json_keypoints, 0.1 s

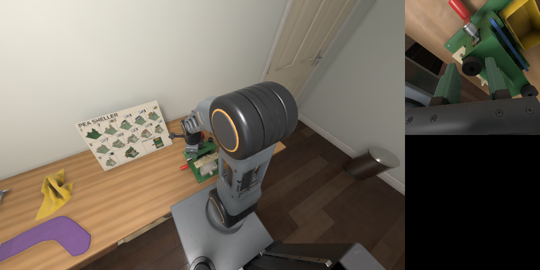R 346 3 183, 0 0 -100, 85 -52 0, 38. Base. Camera 7 131 756, 56 -29 -78, -46 -89 0
{"arm": {"points": [345.4, 2.3, 302.9, 321.2, 17.5, 182.9, 370.3, -12.4, 183.0]}, "base": [0.0, 0.0, 0.000]}

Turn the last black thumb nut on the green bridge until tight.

{"arm": {"points": [339.7, 2.0, 335.9, 298.3, 27.6, 215.8, 381.6, -23.0, 215.9]}}
